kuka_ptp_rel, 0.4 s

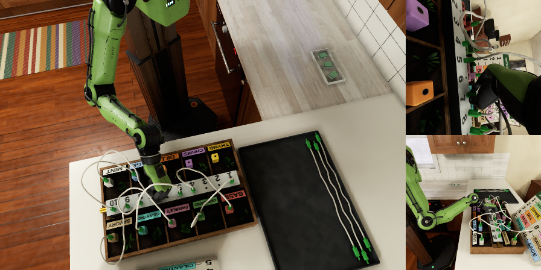R joints 3 36 103 -62 -8, 520 -449 1036, 11 -65 -75, 99 12 5, 0, tips 12 38 123, 16 59 125, 7 45 62, -11 43 56. Torso joints 873. Base. Camera 789 -435 1934, -34 27 -90, 66 75 -2

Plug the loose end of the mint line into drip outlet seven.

PTP_REL {A1 0.46, A2 0.37, A3 2.41, A4 -2.52, A5 -0.05}
